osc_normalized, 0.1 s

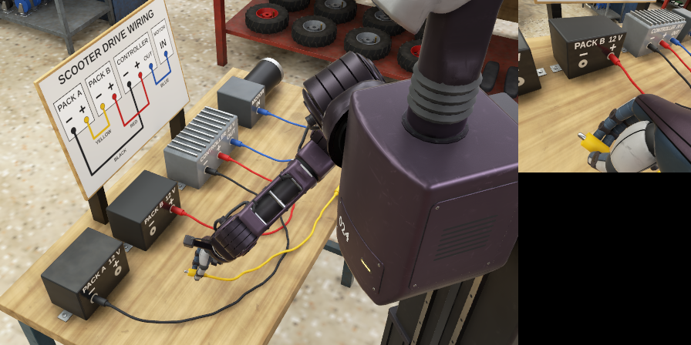R 261 -358 78, 44 11 -89, -24 -94 -23, 12, tips 13 29 104, 19 53 106, 6 53 105, -9 36 47, -18 35 43. Base. Camera 382 405 1072, -23 -69 -68, -95 32 0

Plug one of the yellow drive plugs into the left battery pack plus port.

[0.098, -0.019, -0.024, 0.112, 0.014, -0.119, 1.00, 0.000, -0.006, 0.002, 0.000, 0.000, 0.000, 0.000, 0.000, 0.000, 0.000, 0.000, 0.000, 0.000, 0.000, 0.000, 0.000, 0.000, 0.000]
